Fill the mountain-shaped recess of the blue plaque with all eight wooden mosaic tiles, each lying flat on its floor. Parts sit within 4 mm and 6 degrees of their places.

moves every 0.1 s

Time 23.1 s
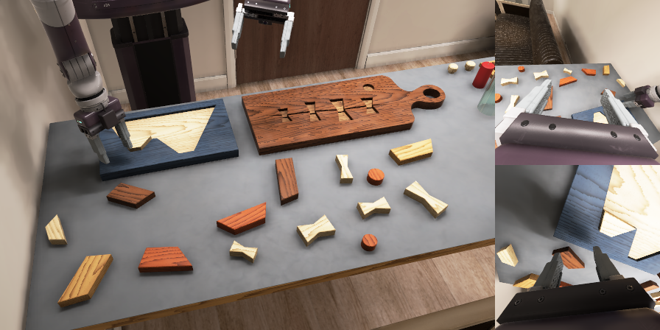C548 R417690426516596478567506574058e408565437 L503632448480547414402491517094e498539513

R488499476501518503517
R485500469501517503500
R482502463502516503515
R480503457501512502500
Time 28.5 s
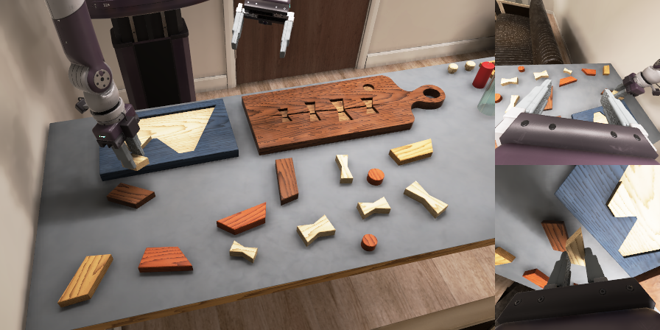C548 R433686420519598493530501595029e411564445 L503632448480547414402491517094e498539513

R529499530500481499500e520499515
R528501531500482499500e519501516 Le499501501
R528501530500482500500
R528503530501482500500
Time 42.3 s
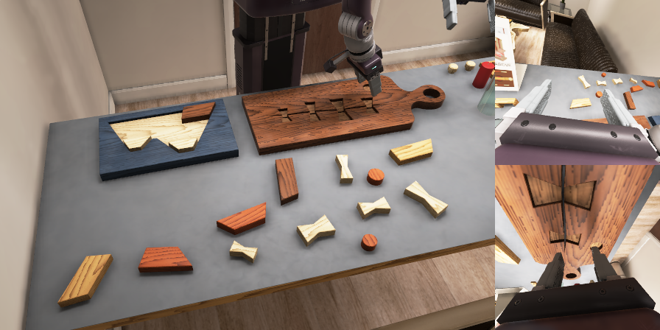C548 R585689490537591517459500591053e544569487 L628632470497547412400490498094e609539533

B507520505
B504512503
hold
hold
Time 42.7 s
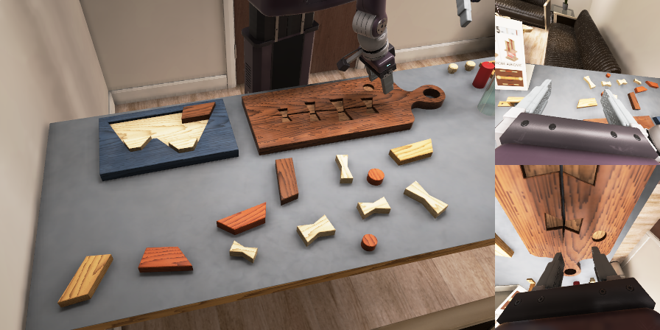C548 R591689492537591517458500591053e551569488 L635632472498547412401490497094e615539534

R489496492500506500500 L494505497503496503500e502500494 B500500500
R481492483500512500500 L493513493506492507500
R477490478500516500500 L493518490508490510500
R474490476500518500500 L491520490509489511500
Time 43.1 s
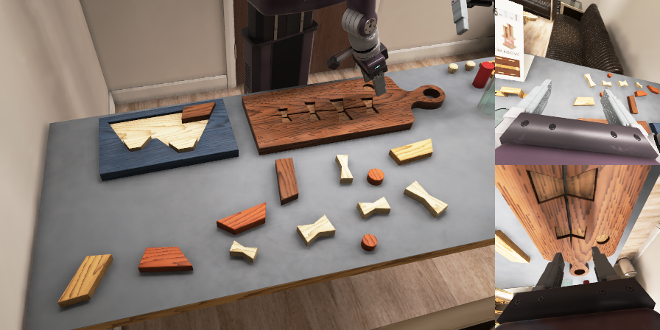C548 R584686485539591511473500596053e544566486 L632637469502554416403481486094e615540530

R472489474500519500500 L489520490509488511500
R471489474500519500503 L489520490509488510500
R471489474500519500500 L490519489509488510500
R472489473499519501503 L490519490509488511500
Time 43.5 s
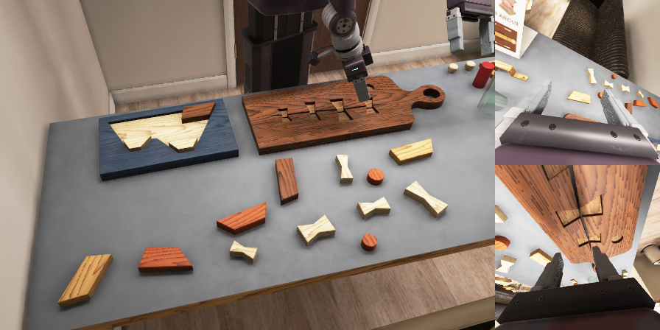C548 R572681474542591500501499600056e536561482 L628646464506565424411469466094e612542522

R472489473499519501500 L490519490509488511500
R471489474500519501504 L490519490509488511495
R471489473500520501500 L489519490509488511500
R472489473499519500504 L489518491509488510497
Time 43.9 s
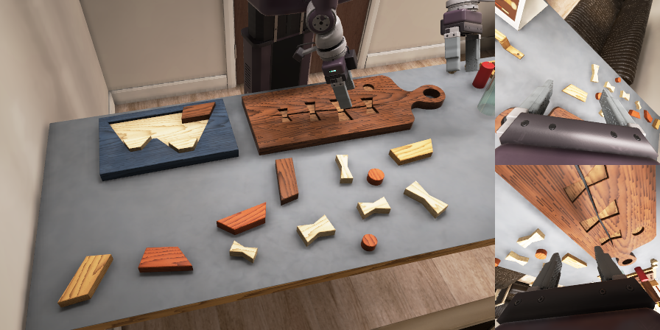C548 R560676462539591489529499596063e527556479 L624656459507576435426460446089e610545513

R471488473499519500500 L489518491509488511500
R471488474499519501500 L490518491509489511495
R472488474500519501500 L490518491509489511500
R471489474500520501503 L490517491509489511496
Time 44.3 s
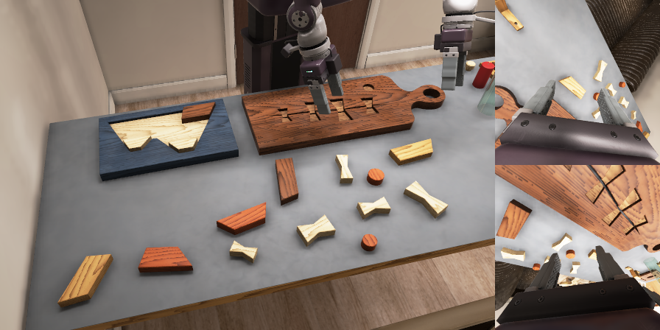C548 R547671450535591478555499583067e519551478 L619664454503585447444457429081e609549504

R470489472499520501500 L490517491508488511500
R471488473499519501500 L489517492508488510496
R471488474500519501500 L489517492509489510500
R471488475500519501500 L490517492509489511497
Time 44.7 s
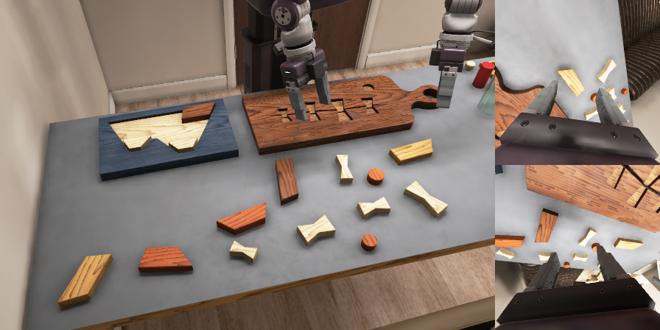C548 R534667438527591469577499564070e513548476 L614673450497591459465461415073e609553493

R474489477499517501500 L490517491508488511500
R479491481499514501500 L490516492508488511500
R487494490 L489515492508488512500
R495497497500503500500e500495489 L489515492508487512500e504508488
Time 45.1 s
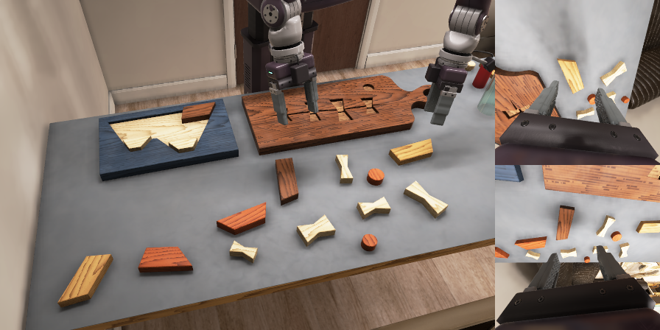C548 R525663430520591465588499548070e510546475 L610680446487595470488469406070e612559481

L490514492508488511500
L491514492508488511497
L491514493508488511497
L491512494508488511500
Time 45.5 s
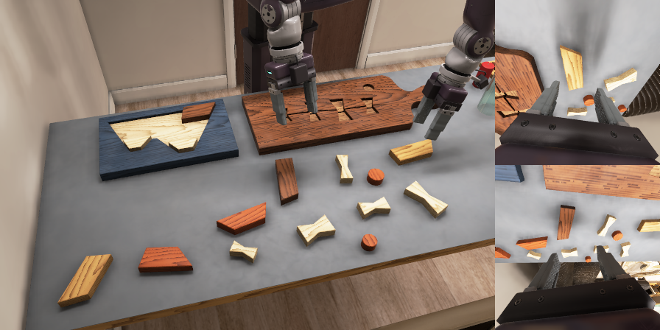C548 R525663430520591465588499547070e511545472 L606687443476595478507479402067e613567476

L492511496508488511500
L492511497508488511500
L491514498507490510500
L491516498505492508500
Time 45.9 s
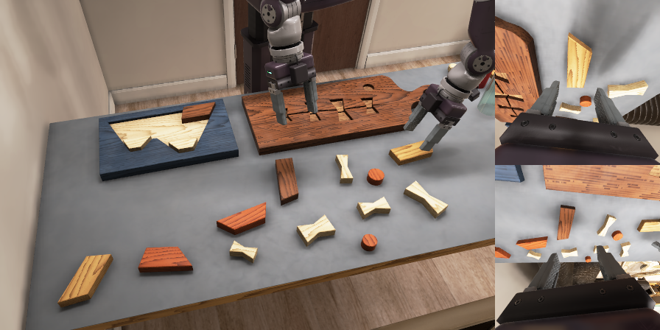C548 R525663430520591465588499547070e511545472 L601693440463592486528497404067e615576474

L495510499503495504500
L498503500
L499500501499500500500
hold
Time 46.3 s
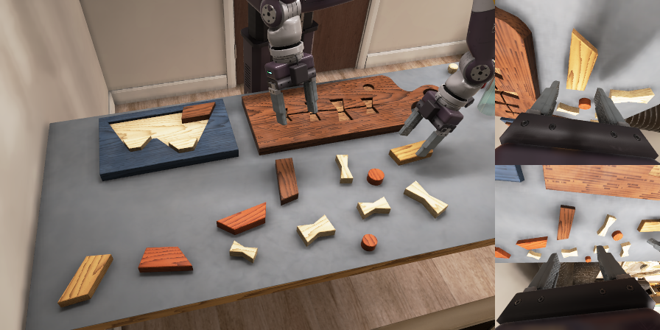C548 R525663430520591465588499547070e511545472 L600696440460591487532500405067e615580473

hold
hold
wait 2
R501499501 L500498502
hold
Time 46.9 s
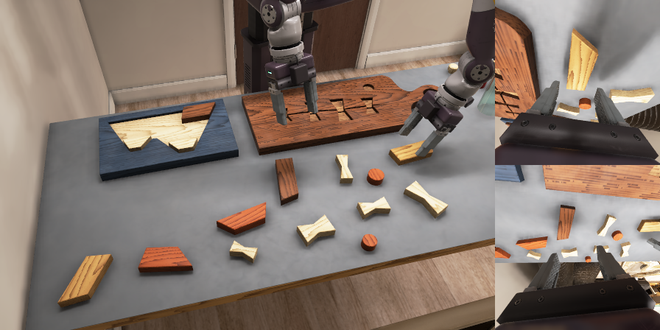C548 R525663430520591465588499547070e511545472 L600696440460591486532500405067e615579474

hold
hold
L498507501500500500497
L496514500500499500493
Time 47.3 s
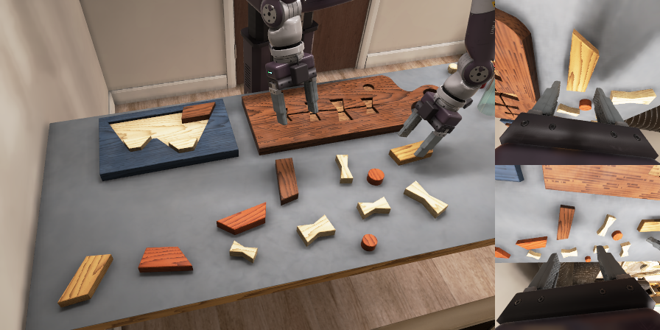C548 R525663430520591465588499547070e511545472 L599699440460591487532500405060e615580473

L495515500
L496511500500499500497
L497507501
hold
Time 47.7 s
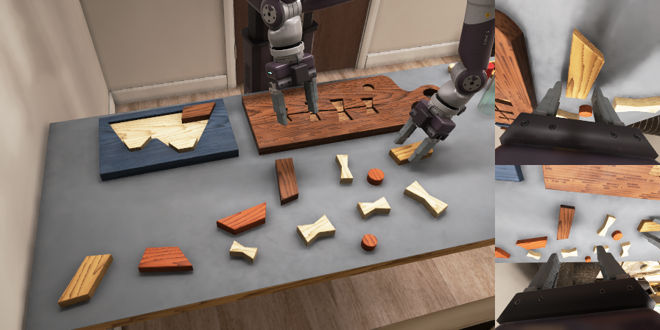C548 R525663430520591465588499547070e511545472 L598703440460591486533500406057e613586472

hold
L500499501
hold
L500499501500500500460
L500499501500500500460
L500499501500500500460
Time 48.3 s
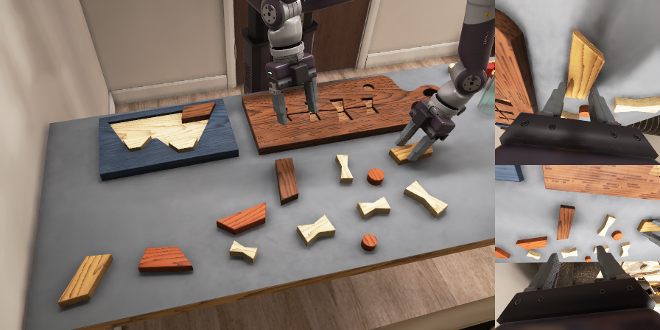C548 R525663430520591465588499547070e511545472 L598703440460591486533500406043e613586472

L500499501500500500490
L500495501500500500490
L500487501500500500490
L500479501
